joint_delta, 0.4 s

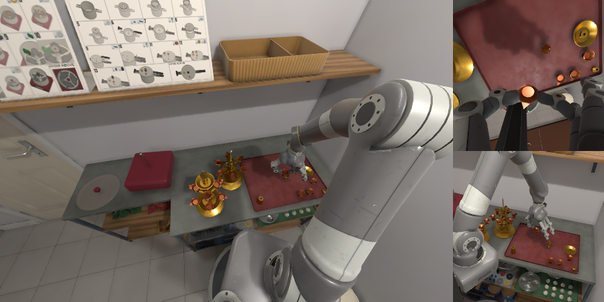R joints 6 25 10 118 -22 43 82, 529 8 197, 1 -4 -100, 15 -99 4, 31, tips 0 -29 158, 30 106 171, 0 25 160, -30 100 174. Torso joints 844. Base. Head 18 50. Camera 13 180 909, 61 19 -77, 30 -95 0

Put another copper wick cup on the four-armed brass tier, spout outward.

R422411561509496601485485t500506497i500497502m500491496r500496502 B500500500
